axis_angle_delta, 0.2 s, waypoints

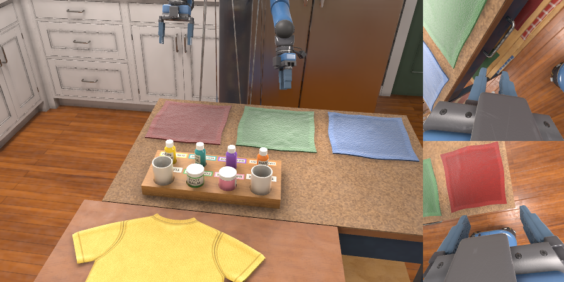R 498 -150 1041, 42 0 -91, 0 -100 0, 94. L 401 261 843, 53 10 -84, -74 -43 -52, 26. Base. Camera 1826 209 1541, -81 -14 -57, -17 99 -1

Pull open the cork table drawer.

right position: 0.0 0.0 0.0
left position: 1.3 -1.1 -2.3; rotation: 0.33 -0.07 -0.94 8.0
base: 0.0 0.0 0.0
